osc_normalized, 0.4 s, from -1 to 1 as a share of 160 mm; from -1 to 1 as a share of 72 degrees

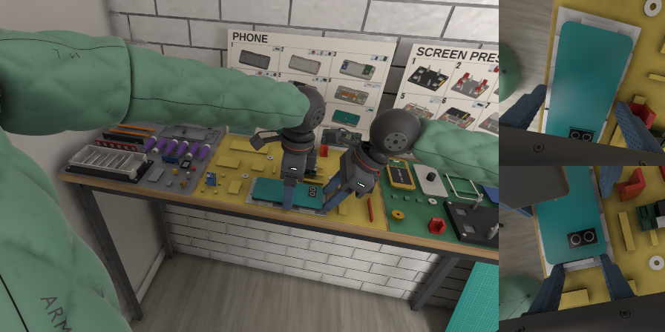R 711 291 19, -1 41 -91, 100 3 0, 47. L 706 382 25, 0 0 -100, 100 3 0, 90. Camera 189 363 488, 77 18 -62, 24 -97 3

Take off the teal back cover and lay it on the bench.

[-0.006, 0.018, -0.001, 0.000, 0.000, 0.002, 0.16, -0.008, 0.017, -0.001, 0.000, 0.000, 0.002, -0.16]
